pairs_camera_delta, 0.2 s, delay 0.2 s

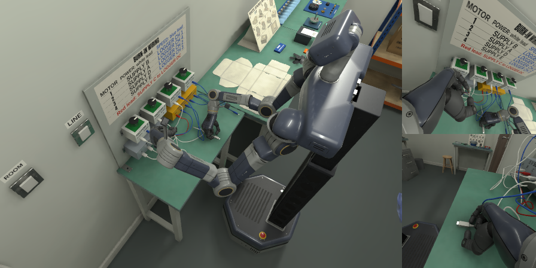R 81 15 1496, 32 78 54, -65 59 -47, 9, tips 17 30 106, 17 66 110, 7 43 74, -10 40 66, -22 39 59. L -134 -26 1060, 36 -35 87, 93 8 -35, 11, tips 17 -29 106, 17 -65 108, 7 -44 74, -10 -40 66, -22 -39 60. Base. Camera 1216, 2 -59 -81

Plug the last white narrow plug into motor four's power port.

R: position x=+0 y=+3 z=+4 rotation rx=+0.0 ry=+0.1 rz=+0.1 grip=-4 thumb thumb_x=+0 thumb_y=+3 thumb_z=-1 index index_x=+1 index_y=-6 index_z=-3 middle middle_x=+0 middle_y=+0 middle_z=-1 ring ring_x=+0 ring_y=+0 ring_z=+0 little little_x=+1 little_y=+0 little_z=+0 | L: position x=+1 y=+0 z=+0 grip=+1 thumb thumb_x=+0 thumb_y=+0 thumb_z=+0 index index_x=+0 index_y=+0 index_z=+0 middle middle_x=+0 middle_y=+0 middle_z=-1 ring ring_x=+0 ring_y=+0 ring_z=+0 little little_x=+0 little_y=+0 little_z=+0 | base forward=+0 left=+0 turn_left=+0.0
